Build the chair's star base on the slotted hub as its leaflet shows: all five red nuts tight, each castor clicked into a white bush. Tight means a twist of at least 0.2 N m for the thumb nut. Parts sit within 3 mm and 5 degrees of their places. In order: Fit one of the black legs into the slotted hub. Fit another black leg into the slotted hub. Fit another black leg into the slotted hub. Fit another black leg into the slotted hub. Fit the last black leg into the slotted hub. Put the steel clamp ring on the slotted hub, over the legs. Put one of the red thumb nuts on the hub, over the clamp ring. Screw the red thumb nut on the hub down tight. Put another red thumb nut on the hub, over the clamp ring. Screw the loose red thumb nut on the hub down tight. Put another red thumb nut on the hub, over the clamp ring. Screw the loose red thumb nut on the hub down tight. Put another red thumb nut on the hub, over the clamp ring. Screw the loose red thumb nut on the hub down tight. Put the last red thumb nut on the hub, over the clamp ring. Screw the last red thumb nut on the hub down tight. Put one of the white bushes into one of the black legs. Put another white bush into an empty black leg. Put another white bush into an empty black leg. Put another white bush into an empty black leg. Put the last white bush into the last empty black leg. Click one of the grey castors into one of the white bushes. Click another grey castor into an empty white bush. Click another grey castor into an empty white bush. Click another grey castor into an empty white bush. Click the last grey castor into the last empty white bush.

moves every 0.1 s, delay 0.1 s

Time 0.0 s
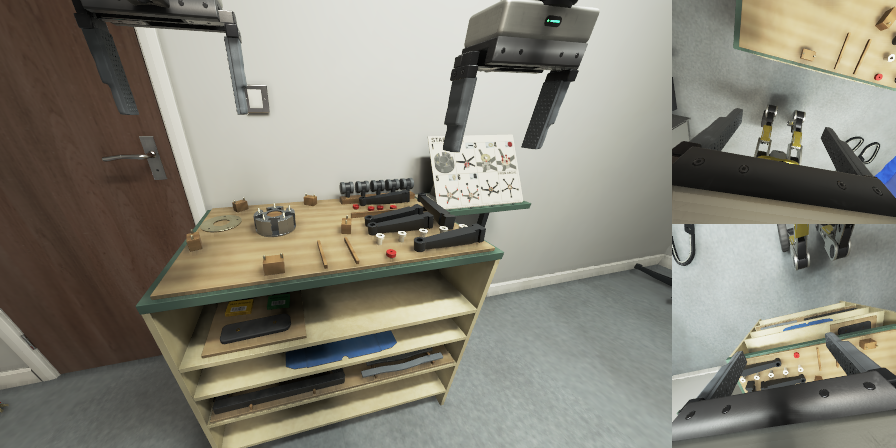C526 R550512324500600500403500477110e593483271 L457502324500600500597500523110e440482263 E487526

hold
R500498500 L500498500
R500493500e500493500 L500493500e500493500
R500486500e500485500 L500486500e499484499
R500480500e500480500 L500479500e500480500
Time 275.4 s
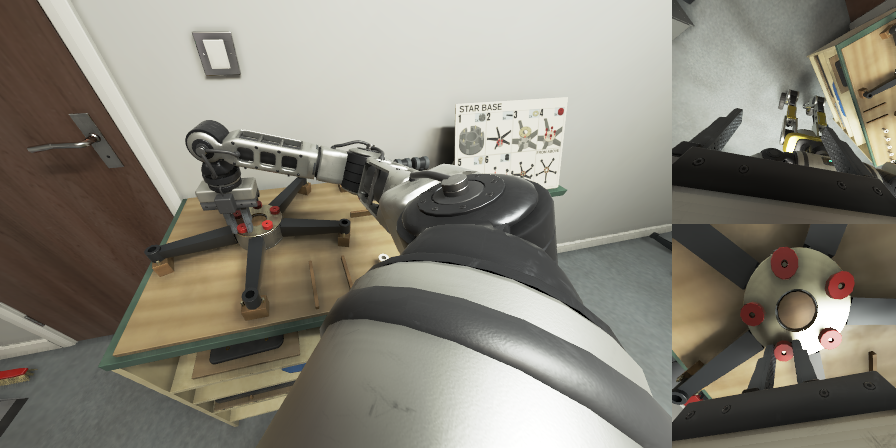C541 R448598349500600499600500503024e518557347 L419497209500600500550500587110e439476149 E440542

R500499501501525500500
R500499501500525500500
R500499501500525500500
R500499501500525500500
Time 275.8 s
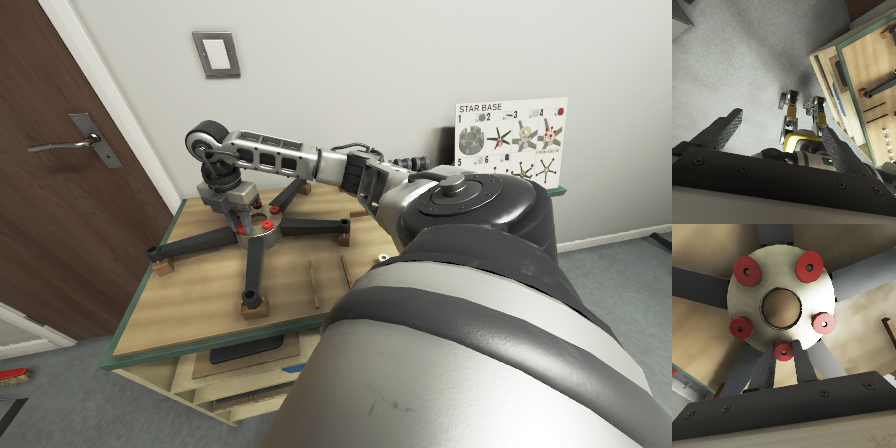C541 R448598349500600500595500470024e518558347 L419497209500600500550500587110e439476149 E440542

R500499501500525500500
R500499501500526500500
R500499500500526500500
R500499500500526500500e500499501
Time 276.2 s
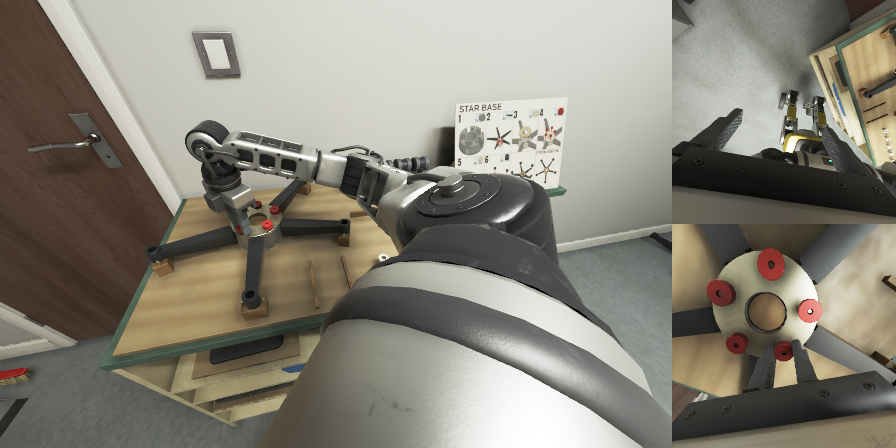C541 R448598349500600500574500433024e518559346 L419497209500600500550500587110e439476149 E440542

R500499500500524500500
R500499500500516500500
R500500500500493500500
hold
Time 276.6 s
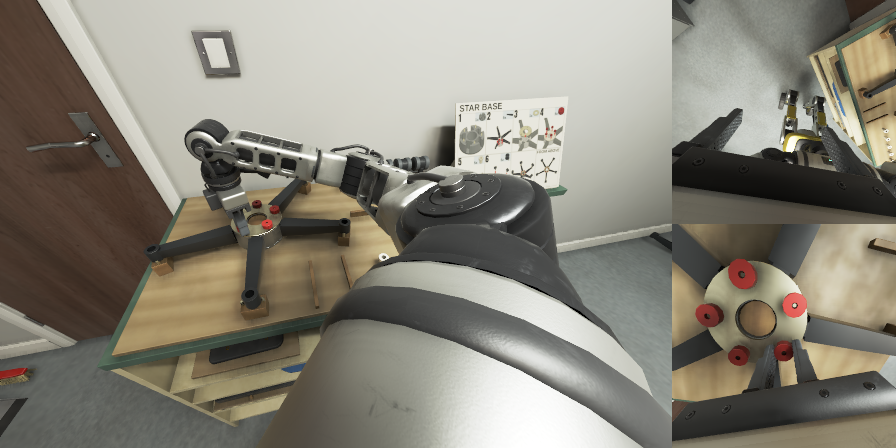C541 R448597349500600500564500423024e518559346 L419496209500600500550500587110e439476149 E440542

hold
hold
hold
R500500500500477500512
R500500500500455500500
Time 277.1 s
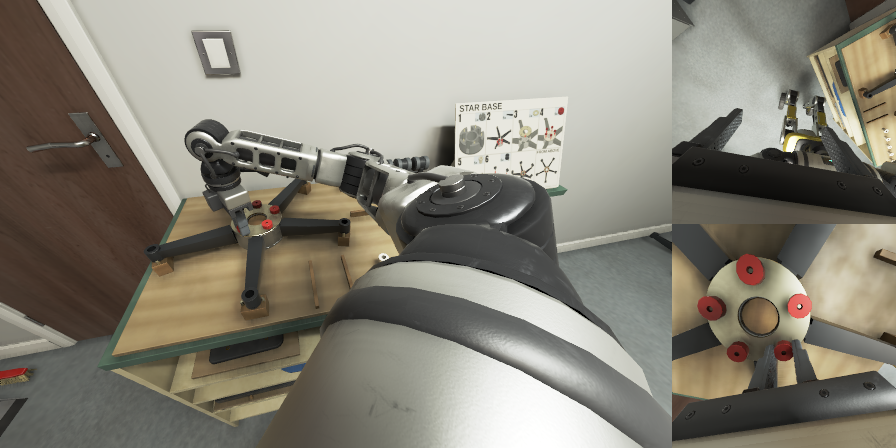C541 R448597349500600500569500427023e518559347 L419496209500600500550500587110e439476149 E440542

R500500500500448500500
R500500500500452500465
R500500500500470500500
R500500500500489500500
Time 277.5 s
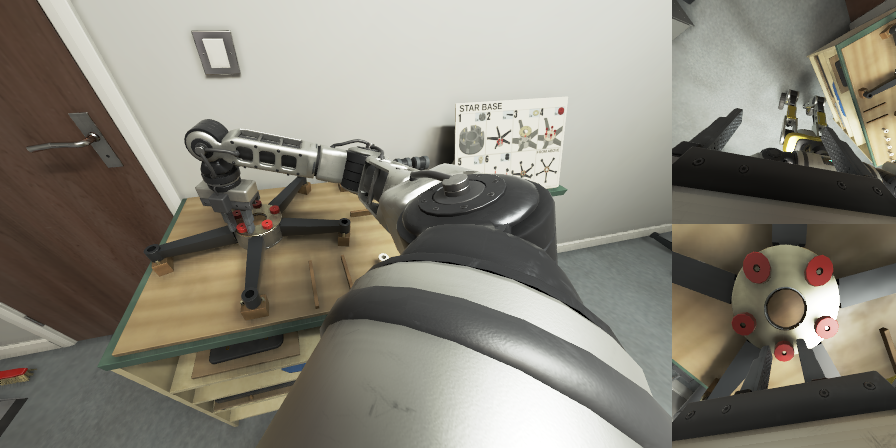C541 R448597349500600500600500492024e518556347 L420496209500600500550500587110e439476149 E440542

hold
R500500500500502500500
R500500500500513500500
R500500500500525500500
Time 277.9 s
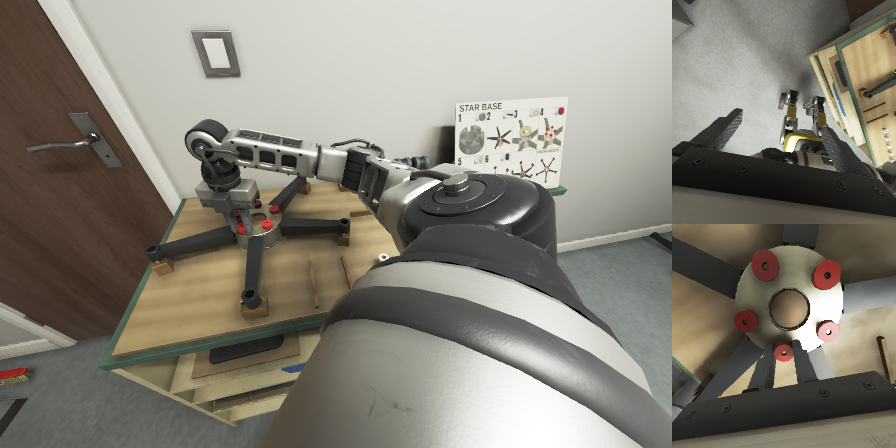C541 R448597349500600500599500487024e518556347 L419496209500600500550500587110e439476149 E440542

R500500500500531500500
R500500500500532500500
R500500500500532500500
R500500500500530500500
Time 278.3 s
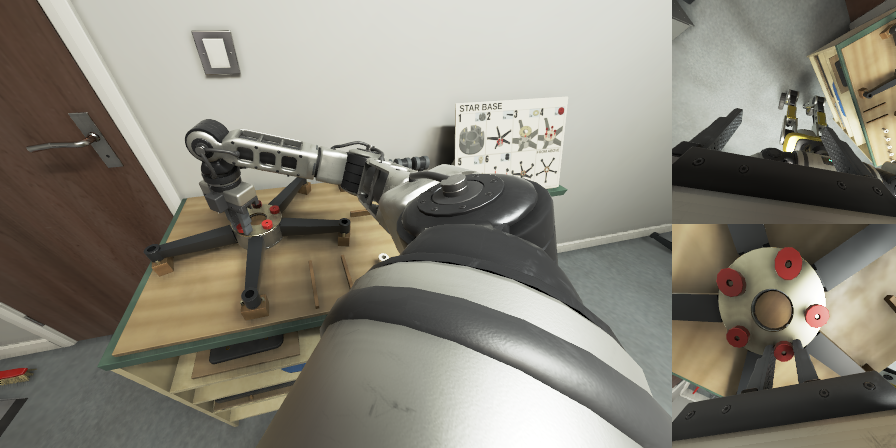C541 R448597349500600500583500444025e518558347 L419496209500600500550500587110e439476149 E440542

R500500500500519500500
hold
hold
R500500500500500500512
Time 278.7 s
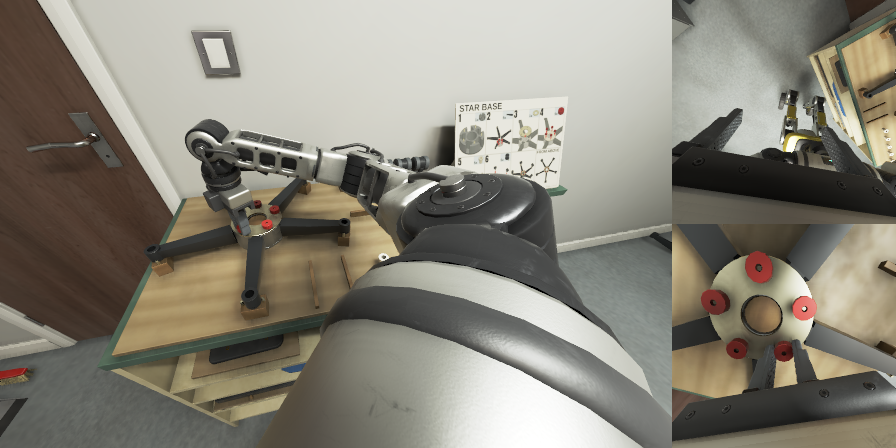C541 R448597349500600500573500431023e518558347 L419496209500600500550500587110e439476149 E440542

hold
hold
hold
R500498500
R500491500e499493502
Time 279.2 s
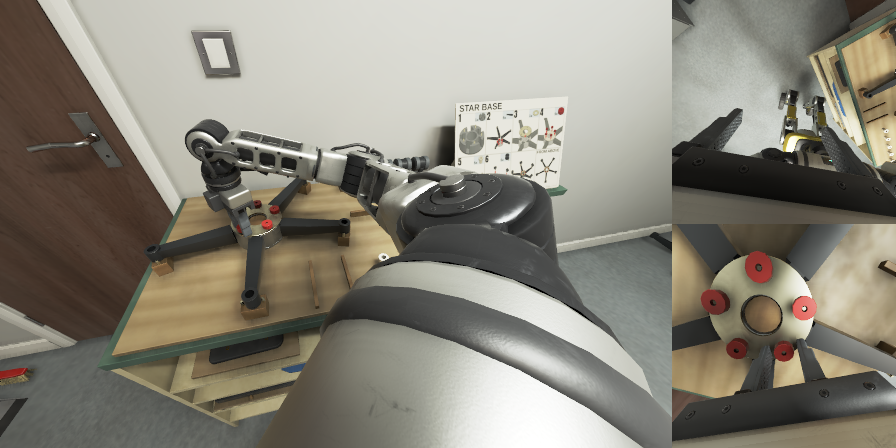C541 R448597349500600500572500431036e518558347 L419496209500600500550500587110e439476149 E440542

R503484499500497500500e502488504
R516483497499484501500e517485507
R531486494498470502500e534488507
R543492493497460503500
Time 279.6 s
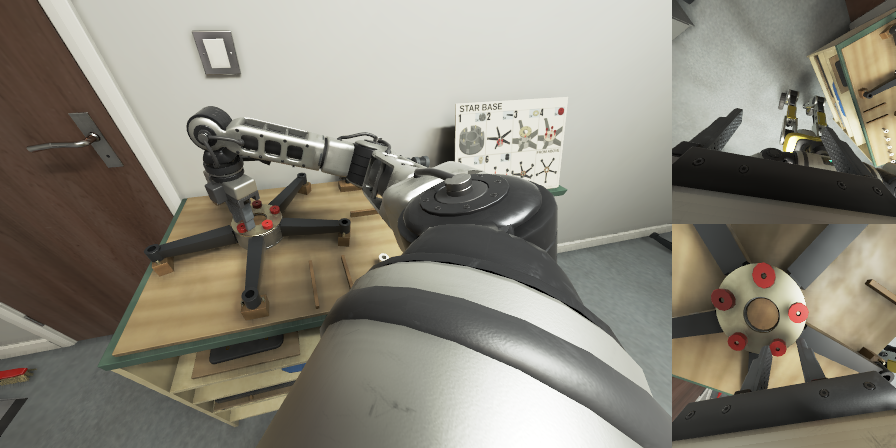C541 R455590347498600498587501450036e526553349 L420496209500600500550500587110e440476149 E440542

R547498492497454504500
R546500492497451505500
R543500492498451506500
R540500492498451506500
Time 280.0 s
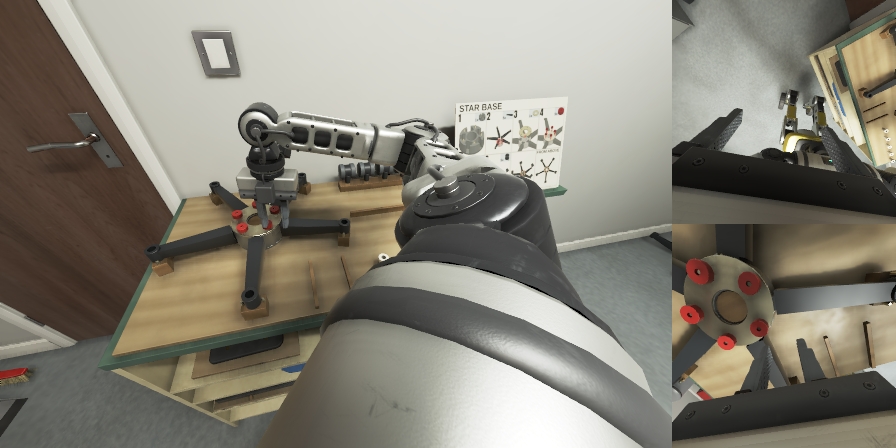C541 R474590344494600492598507519036e549545348 L419496209500600500550500587110e439476149 E440542

R538500493498451507500
R536500494499452508500
R536500494500452509500
R536501493500452510500
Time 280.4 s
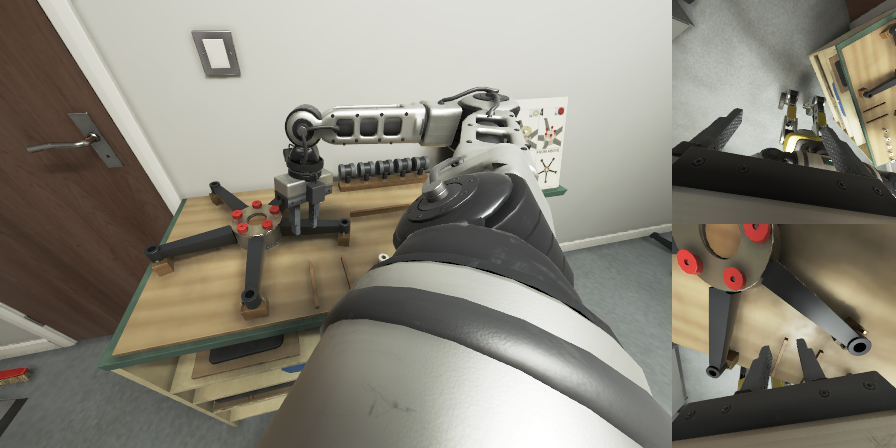C541 R489590341491599486566516573036e563534344 L419496209500600500550500587110e439476149 E440542

R536503493501452511500e531467474
R537505493502453511500
R539507494502454512500
R541511493502454512500e525484470
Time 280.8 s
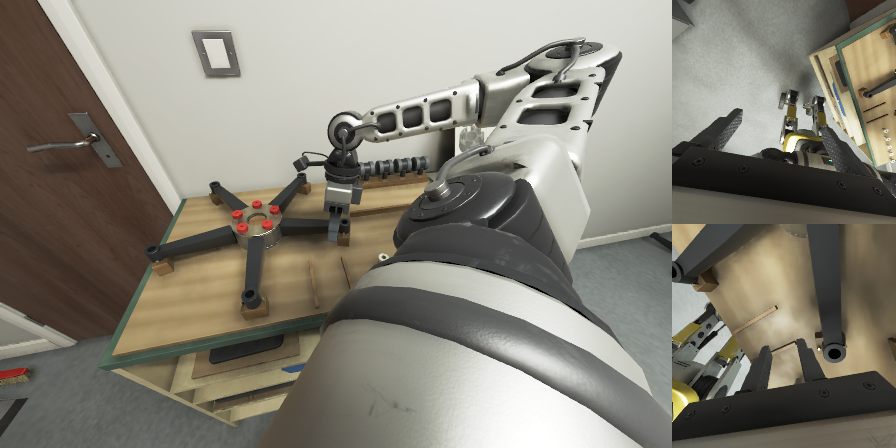C541 R507592338486597479490519598036e580516329 L419496209500600500550500587110e439476149 E440542

R542513493503454513500e524492470
R542515493503456513500e522495471
R541517493503459513500
R534515494503467511500
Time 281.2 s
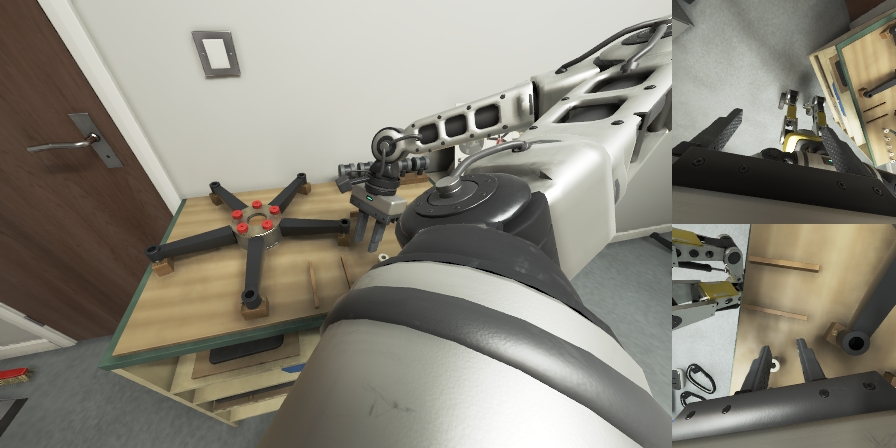C541 R523598335483595474436509576036e588513319 L419497209500600500550500587110e439476149 E440542

R524510496502477507500
R513506498501488503500
R504502499
R501500500500499500500
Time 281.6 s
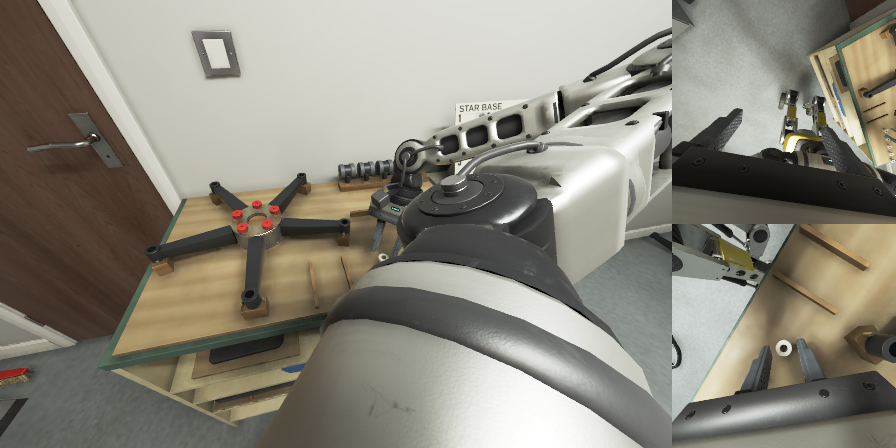C541 R532602333481594471416500555036e592513312 L419496209500600500550500587110e439476149 E440542

R500500500
hold
hold
R499501498500501500500
R499502497
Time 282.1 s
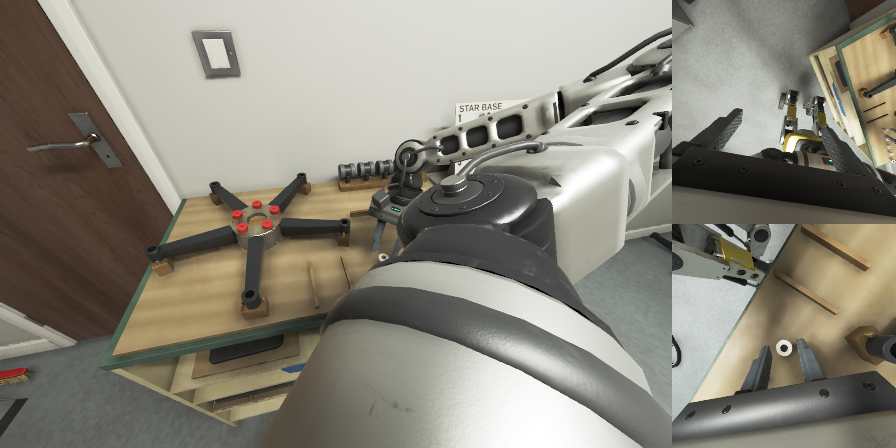C541 R532602333482594471416500554036e592513312 L419496209500600500550500587110e439476149 E440542

R500504498
R500505500
R500506500
R500507500
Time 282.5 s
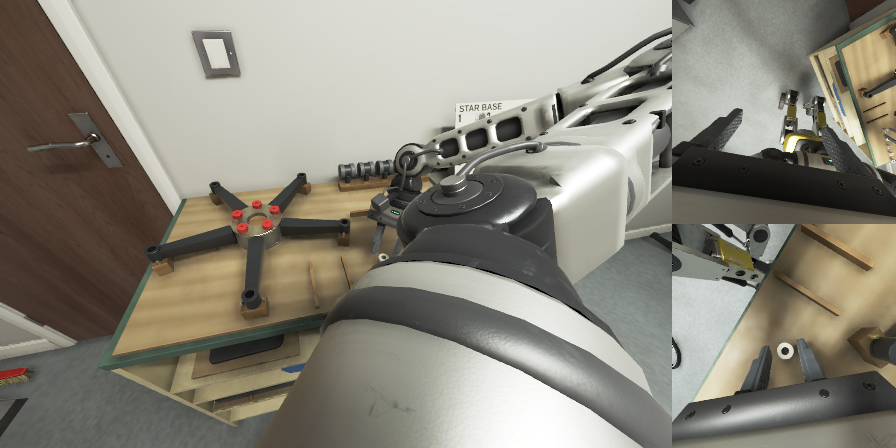C541 R532604332481594471416500555036e592513313 L419496209500600500550500587110e439476149 E440542

R500506500
R500503500
R500501500
hold
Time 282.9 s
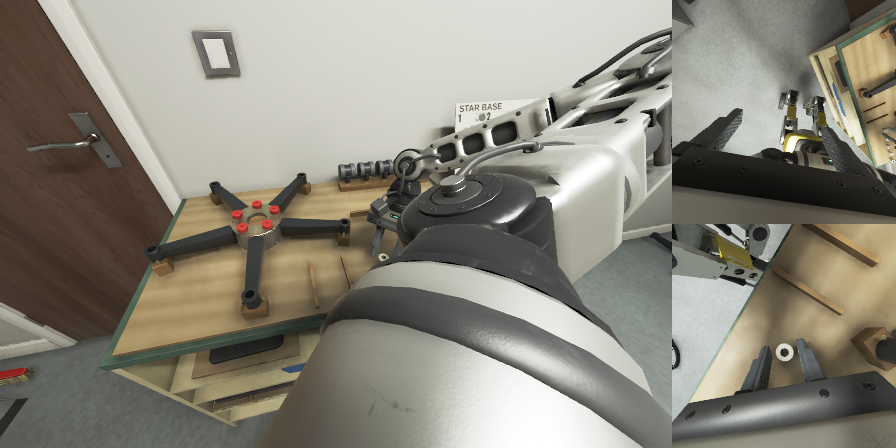C541 R532606332481594471416500555036e591514314 L419496209500600500550500587110e439476149 E440542

R500500500500500500465
hold
hold
hold
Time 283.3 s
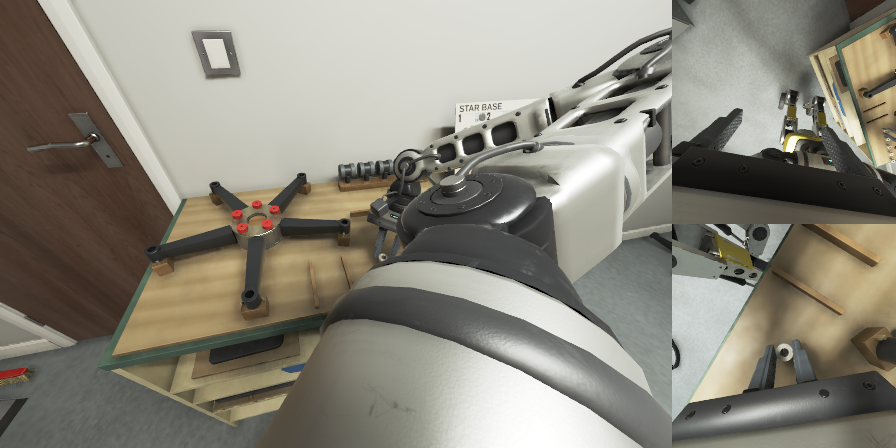C541 R532606332481594471416500555023e591514314 L419496209500600500550500587110e439476149 E440542

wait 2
R500491500
R496482500
R481478501
R464479501
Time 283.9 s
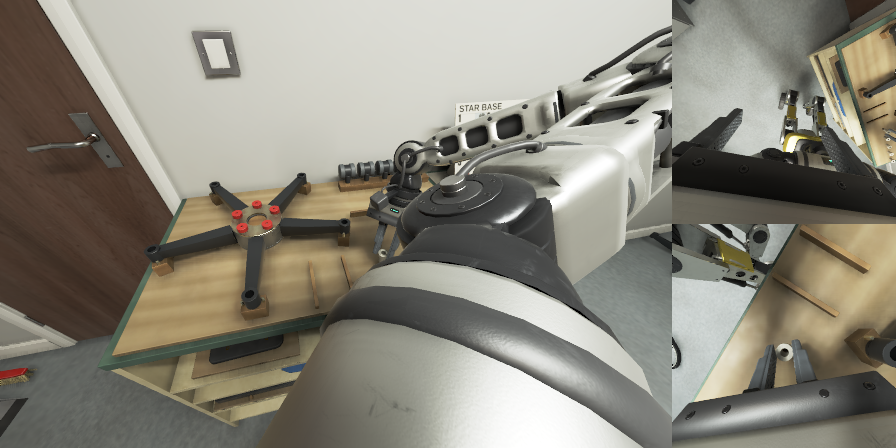C541 R528599332481594472416500555023e591513313 L420496209500600500550500587110e439476149 E440542

R452481501e485515529
R447483501e478521536
R444484501500499500500e472524540
R443487501
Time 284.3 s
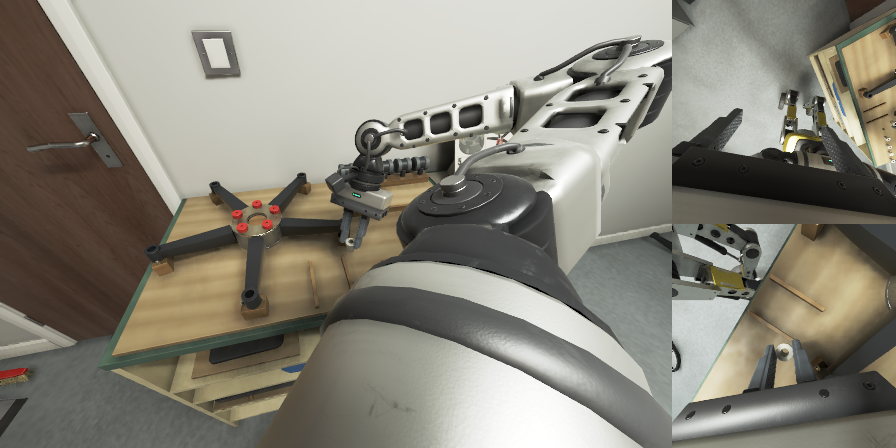C541 R509592333482594471416501554023e586518324 L419496209500600500550500587110e439476149 E440542

R442490501
R442492501500500501500
R442495501500499501500
R442497501
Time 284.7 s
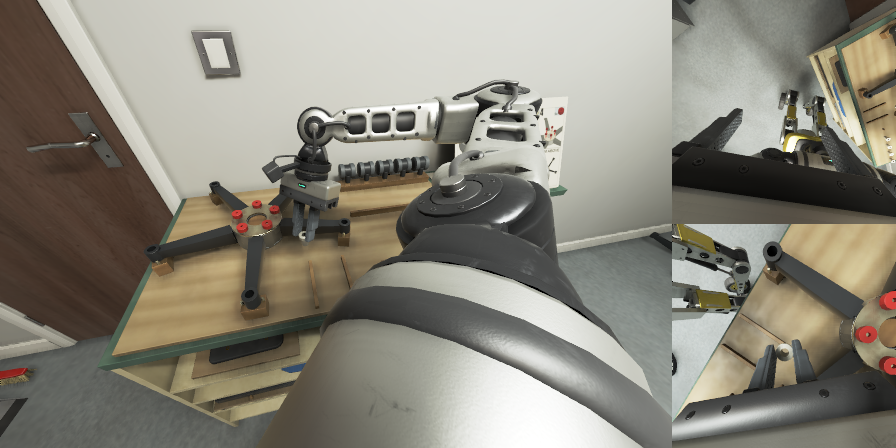C541 R484588333482594471416501554023e568531341 L419496209500600500550500587110e439476149 E440542

R442498501
R442499501500499500500e440522513
R441500501
R441501501501499501500
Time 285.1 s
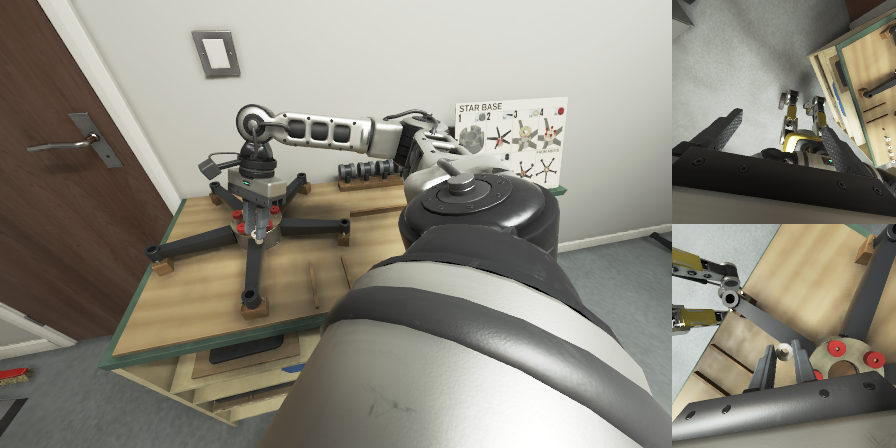C541 R458587334483594470415501552023e542544350 L420496209500600500550500587110e439476149 E440542

R442501501
R442501501
R442501502501499500500
R443500502
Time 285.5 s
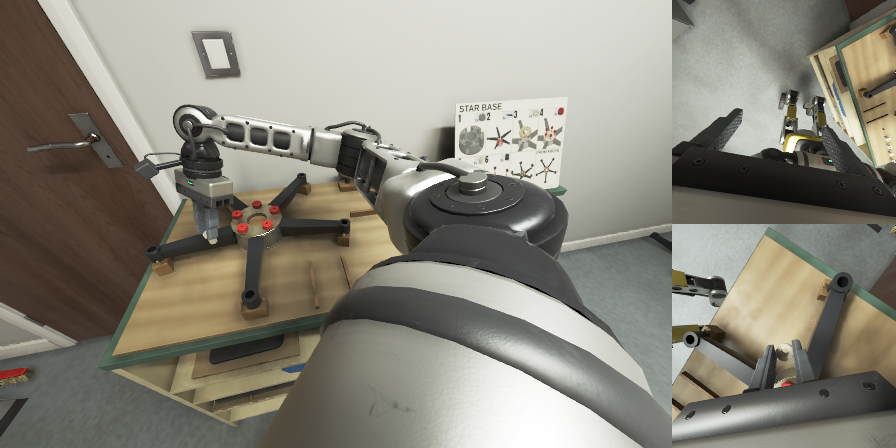C541 R432587334483594470414501552023e516549349 L419497209500600500550500587110e439476149 E440542

R445500502
R450501502
R462501502
R475501501501499501500
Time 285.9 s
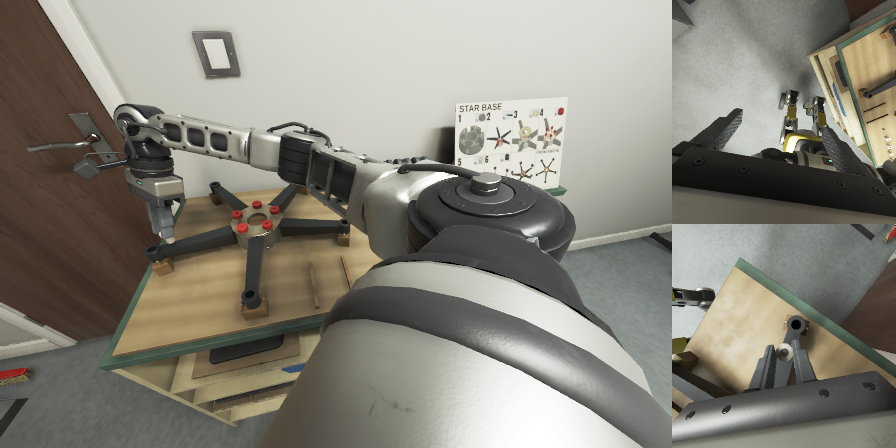C541 R410587335484594470414501551023e491546339 L419497209500600500550500587110e439476149 E440542

R488500502
R497500502500500501500
hold
hold
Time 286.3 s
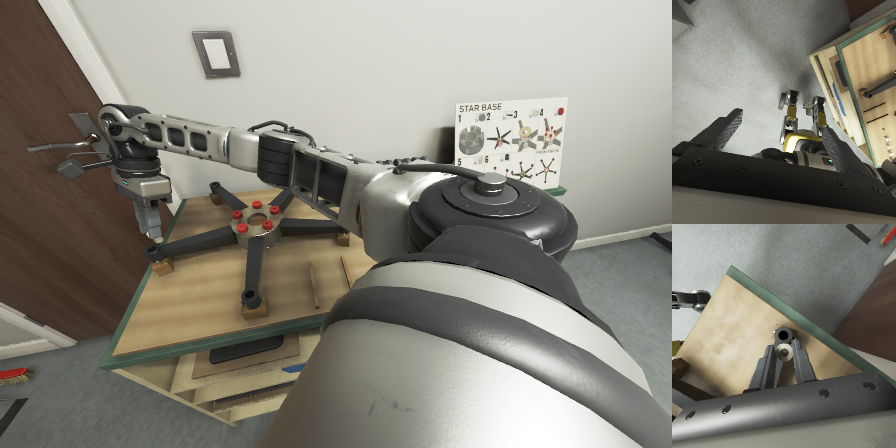C541 R405587335483594471414500551023e484544335 L420497209500600500550500587110e439476149 E440542

hold
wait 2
R499501497502500504500
R498501494505500508500
R497502492507500512500
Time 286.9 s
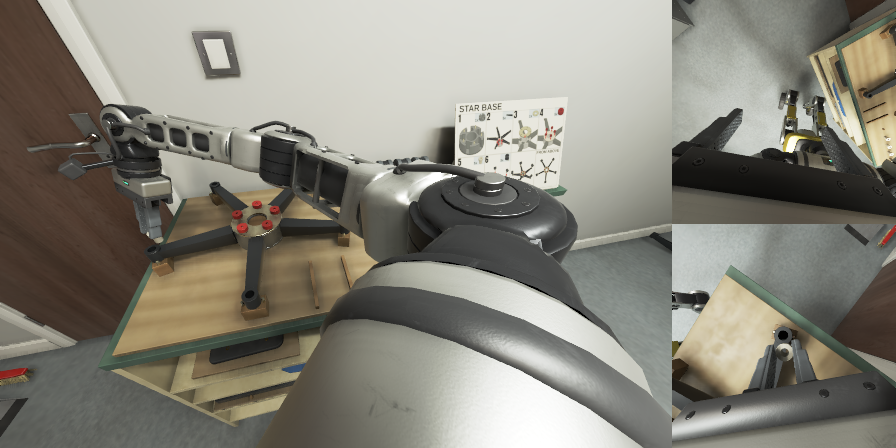C541 R405588334479594473414496550023e488546337 L419497209500600500550500587110e439476149 E440542

R496502490508500515500
R497502490507500513500
R498501493505500509500
R499502496503500505500
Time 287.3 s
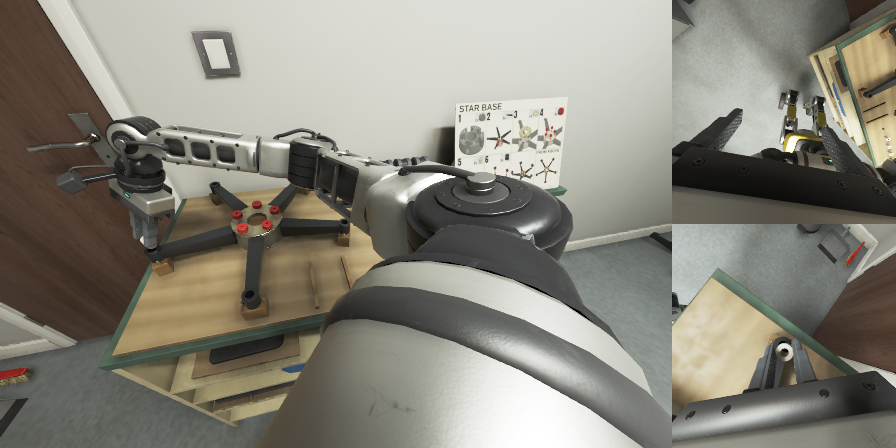C541 R403588331461591483417474549023e496550342 L420497209500600500550500587110e439476149 E440542

R500504499
R501503500
R502501499
R503500498
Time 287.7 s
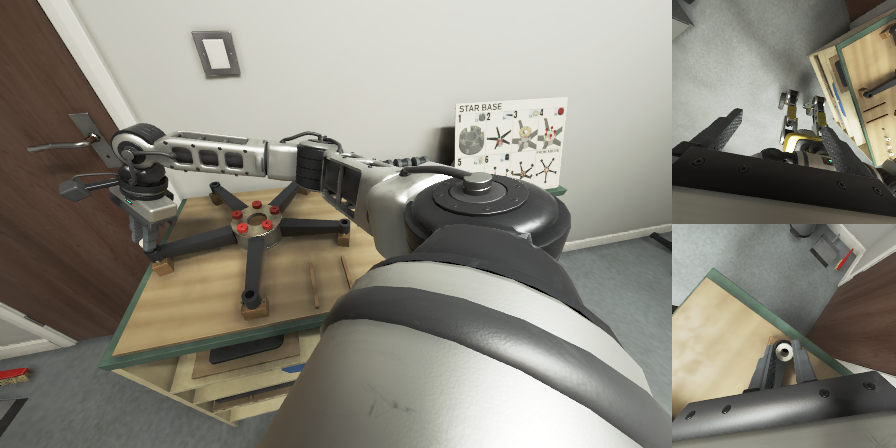C541 R403590330459590485418471548023e497551342 L419497209500600500550500587110e439476149 E440542

hold
R501502499497500496500
R499502500495500491500
R498503501493499487500
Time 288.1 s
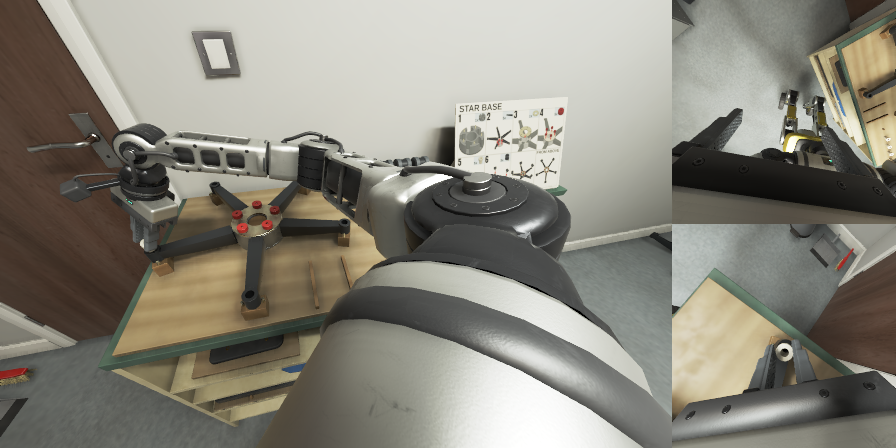C541 R404590330462591483417474549023e495550341 L420497209500600500550500587110e439476149 E440542

R497503501492499486500
R497503502493500488500
R497502502495500490500
R498501501497500494500
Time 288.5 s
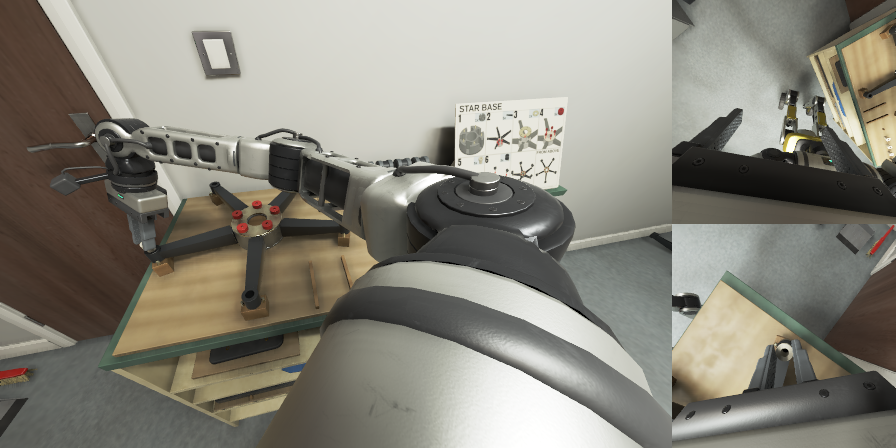C541 R403591330478594473414494550023e486547336 L419497209500600500550500587110e439476149 E440542

R499502500
hold
hold
hold
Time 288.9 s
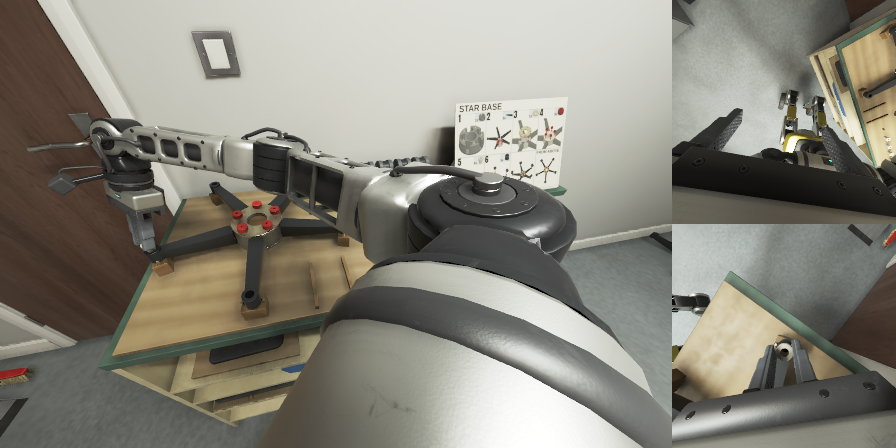C541 R402591330483594470413500550023e482546333 L419497209500600500550500587110e439476149 E440542

R500503500
R500506500
R500507500
R499506500
hold
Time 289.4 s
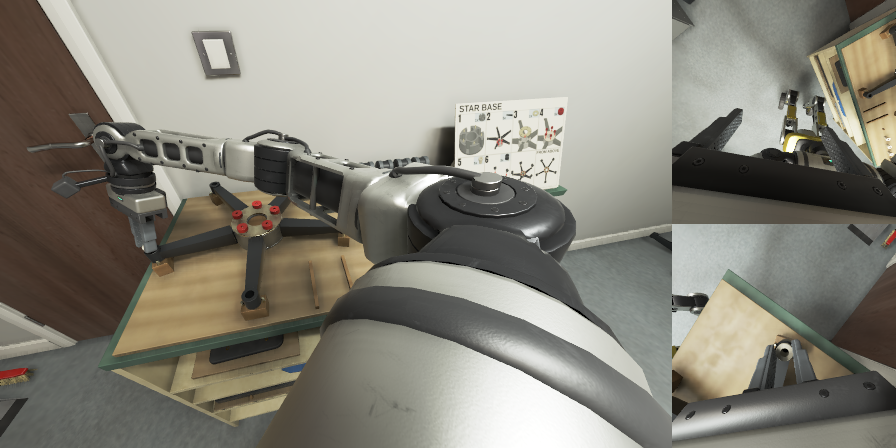C541 R402594330483594471414500550023e482547333 L419497209500600500550500587110e439476149 E440542

R500502500500500501512
hold
hold
hold
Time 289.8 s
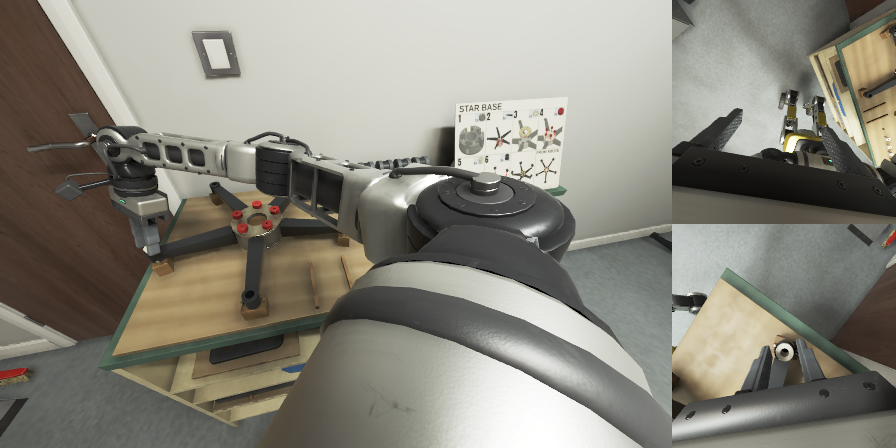C541 R402594330482594470413500550035e483548333 L419497209500600500550500587110e439476149 E440542

R500498500
R501491501
R505483501
R523483501501497499500
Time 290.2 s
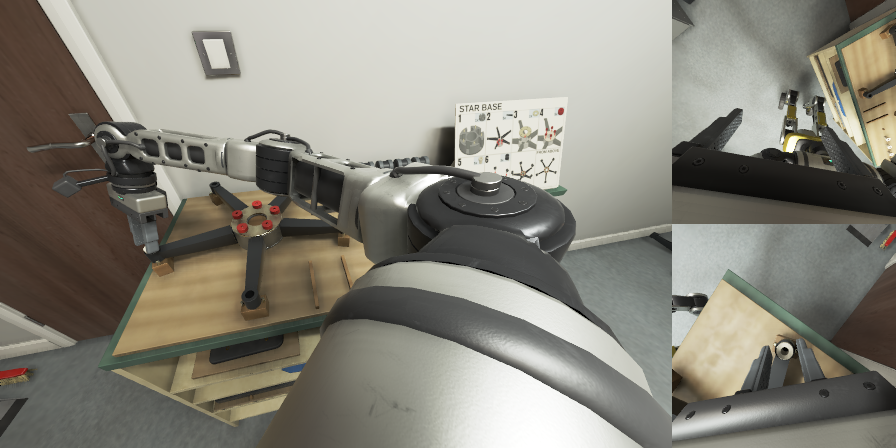C541 R403591331482594470413499550035e484546334 L419497209500600500550500587110e439476149 E440542

R543487501501495499500
R556491503500494500500
R560494503500493500503
R562495502500492499500
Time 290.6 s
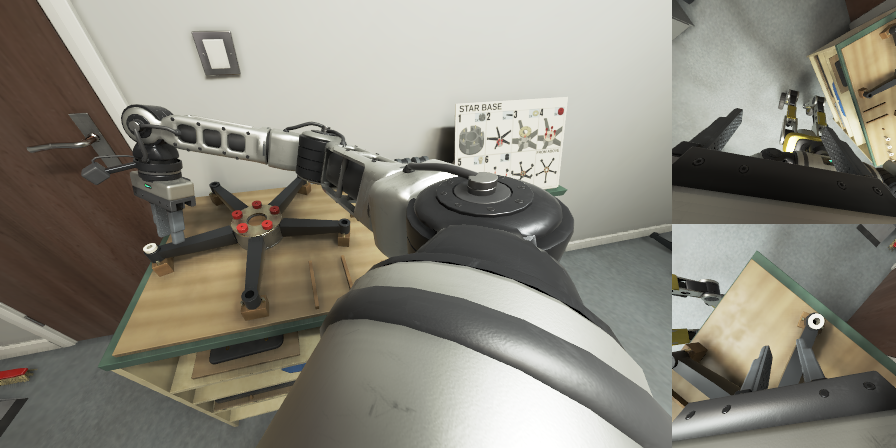C541 R425586332485594471410499543038e504548346 L420497209500600500550500587110e439476149 E440542

R562496501500491499500
R562496502500491499500
R562497502500490499500
R562498502500490499500
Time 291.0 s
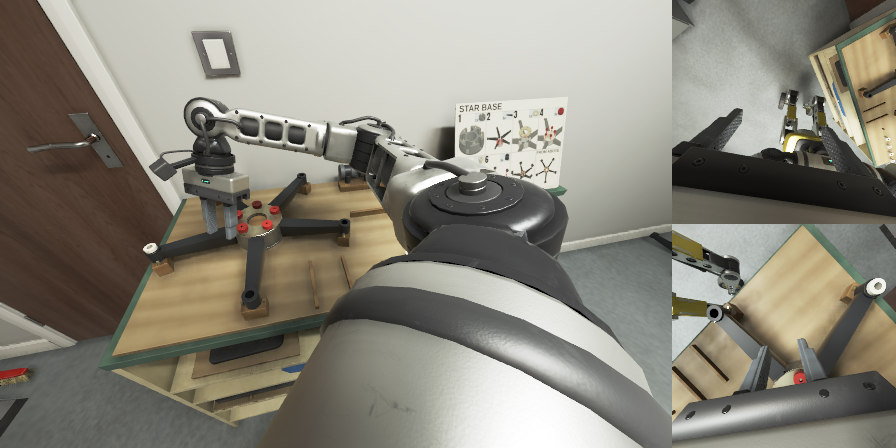C541 R452584332489595470405499530038e529546351 L419497209500600500550500587110e439476149 E440542

R563499503500489499500
R563500503500489499500
R562501502499489499500
R562503502499489499500
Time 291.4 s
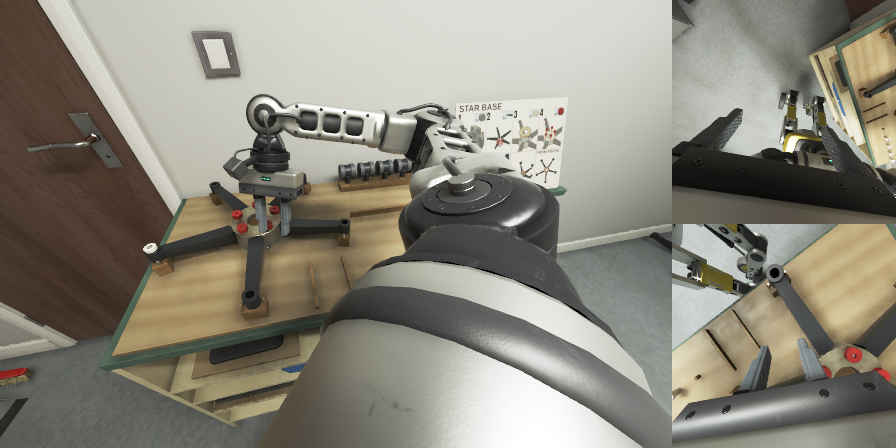C541 R476584333494595469401499517038e548542349 L419497209500600500550500587110e439476149 E440542

R562505502499489499500
R561508502499490499500e548472473
R560511503499491499500
R560513503499491499500
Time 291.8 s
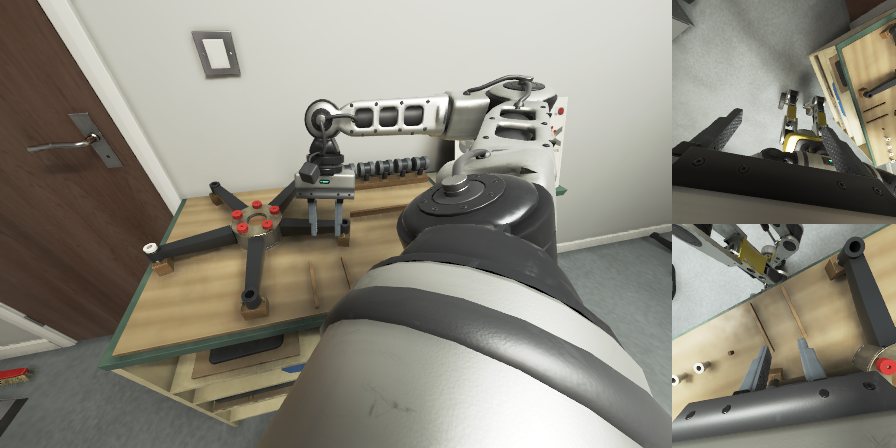C541 R506588334500595468400500500038e575526336 L419497209500600500550500587110e439476149 E440542

R560515502499491499500
R559517502500492500500
R557519502500493500500e522483468
R554519502499493499500
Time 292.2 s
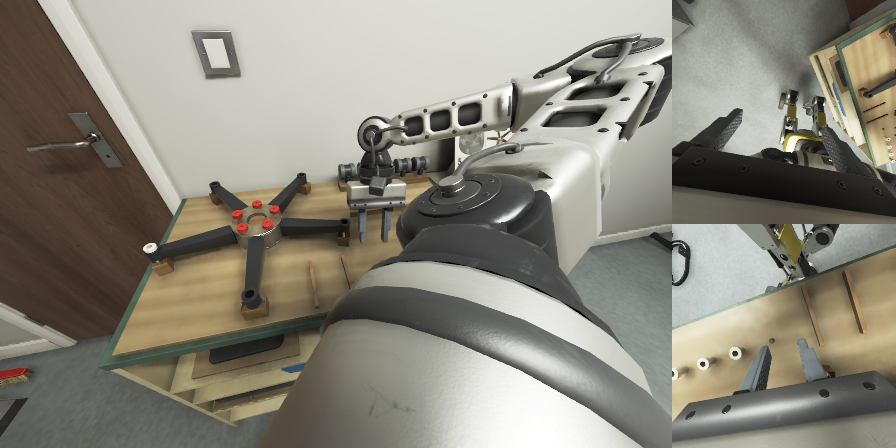C541 R532595335504594467401500488038e588516320 L419496209500600500550500587110e439476149 E440542

R549518503499493499500
R538515502500495499500
R525510501500497500500
R512505501
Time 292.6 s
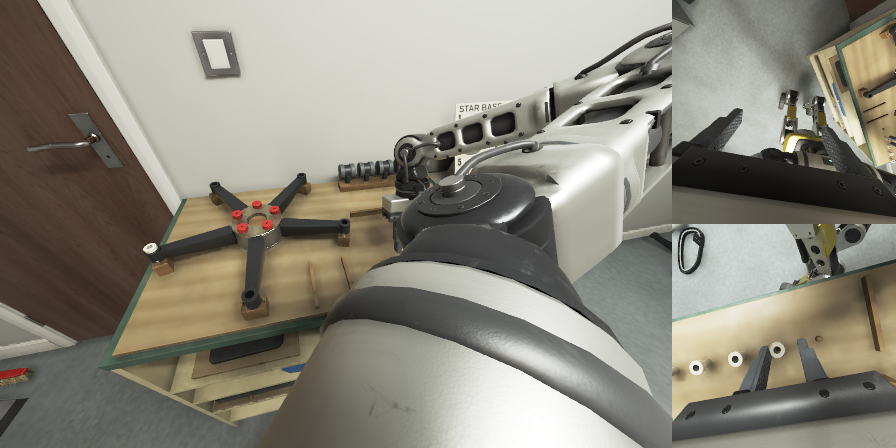C541 R547601335506594466402500481038e591513314 L419497209500600500550500587110e439476149 E440542

R504501501
hold
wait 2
R500503500
R500507500
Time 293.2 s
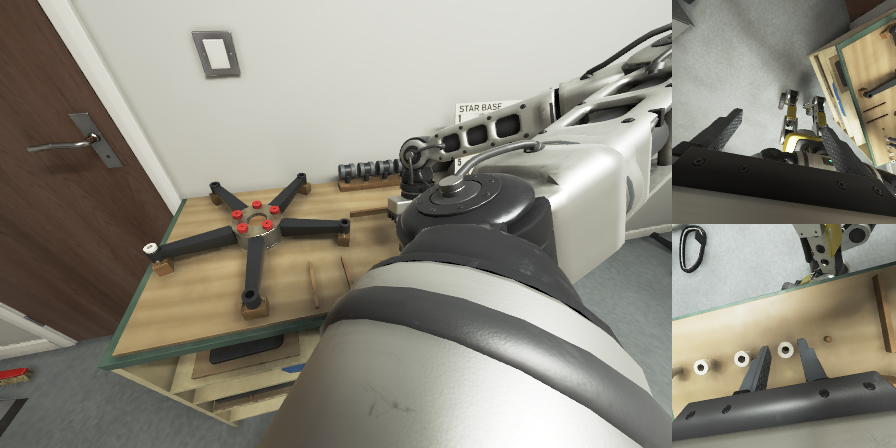C541 R549602336507594466402500480038e591513313 L419497209500600500550500587110e439476149 E440542

R500508500
R500507500
R500505500
R500503500
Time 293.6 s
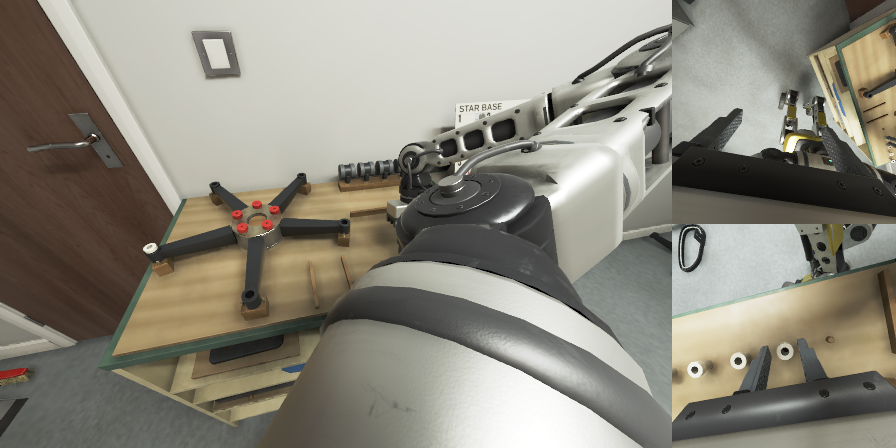C541 R550605335507594466402500480038e591513315 L419497209500600500550500587110e439476149 E440542

hold
hold
R500500500500500499462
hold
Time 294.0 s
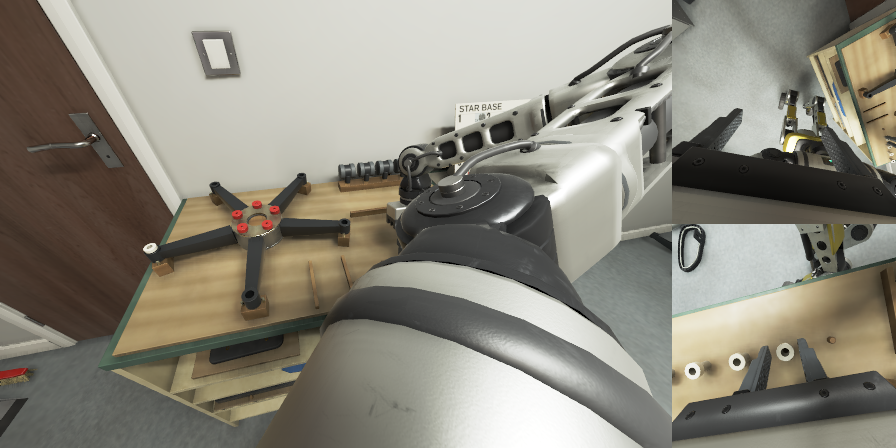C541 R550606336507594466402500480038e590513315 L419497209500600500550500587110e439476149 E440542

hold
hold
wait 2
R499491499
R496480498
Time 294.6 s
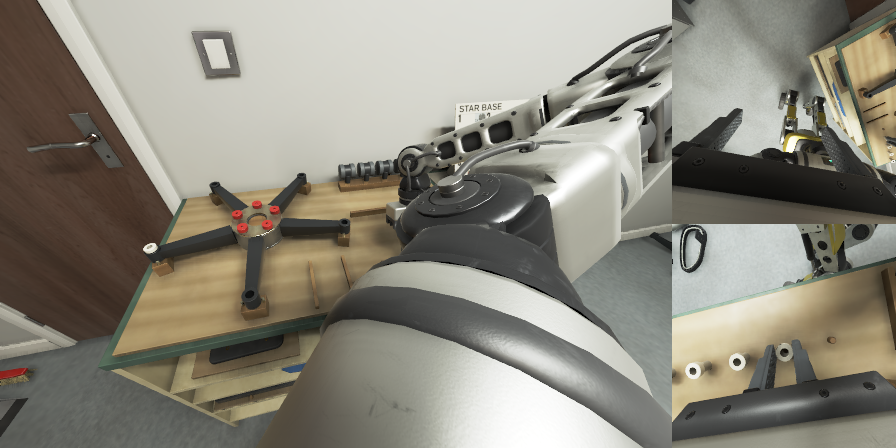C541 R549606335508594466402501480023e591513315 L419497209500600500550500587110e439476149 E440542

R483473494e503498494
R468470490500500500500
R457470486
R451471484
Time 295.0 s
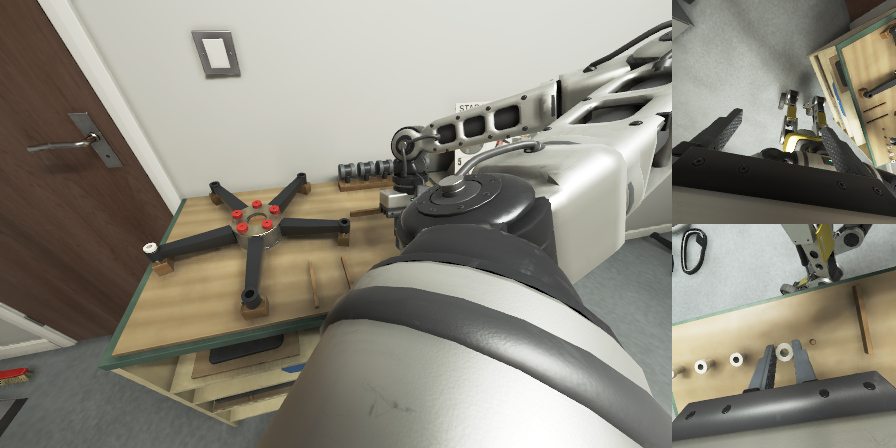C541 R540593333508594467402501480023e590513315 L419496209500600500550500587110e439476149 E440542

R447476483
R444483482499500501500
R443490481
R442495481
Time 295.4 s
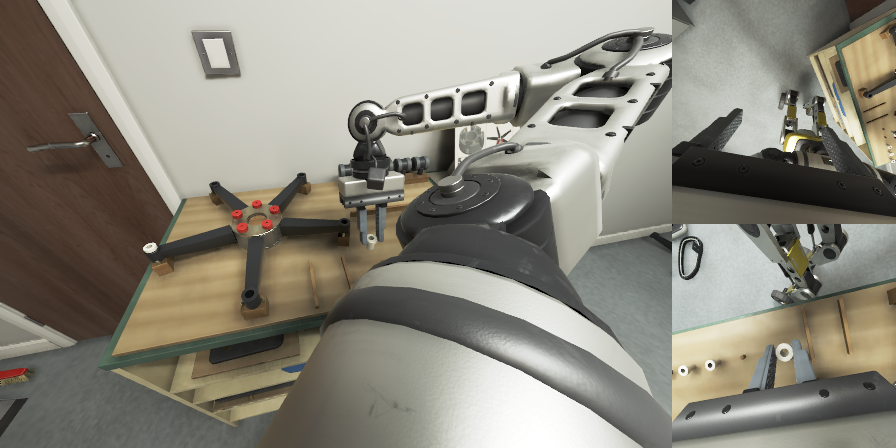C541 R516584325508594467402501480023e579521331 L419496209500600500550500587110e439476149 E440542

R442499481
R442502481
R442504481
R442506481e433536519
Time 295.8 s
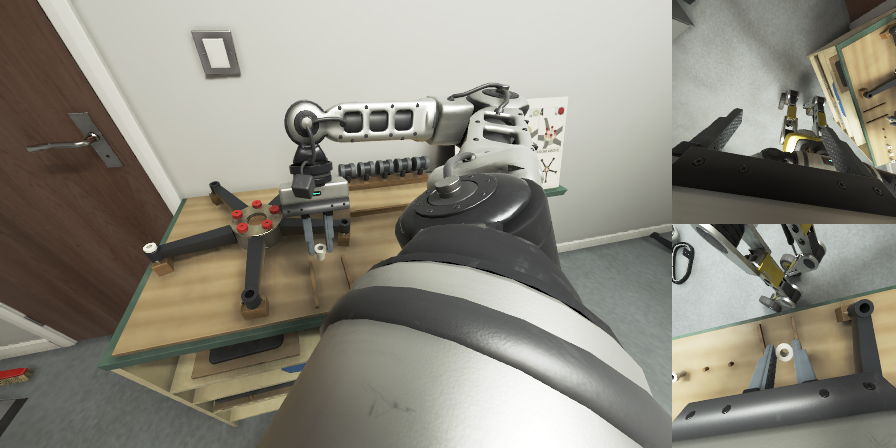C541 R494583318508594466402501480023e562535344 L419496209500600500550500587110e439476149 E440542

R445507482
R450507484
R462507487
R475505492
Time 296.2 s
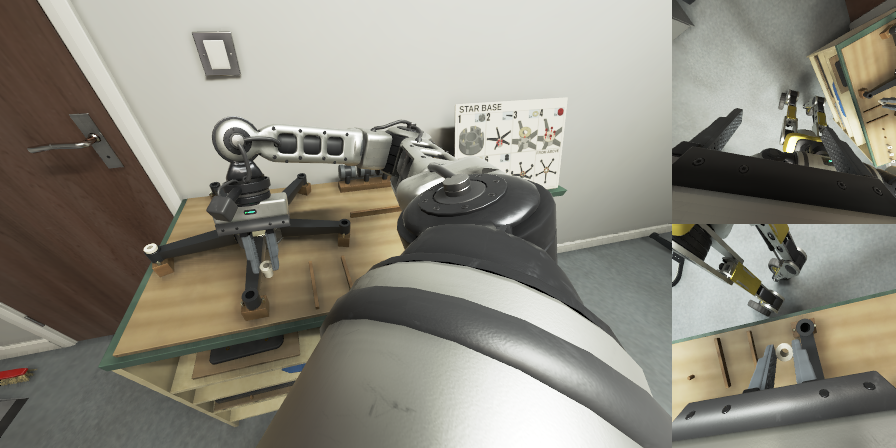C541 R470586310508594466402501480023e534549350 L419497209500600500550500587110e439476149 E440542

R488502496
hold
hold
hold
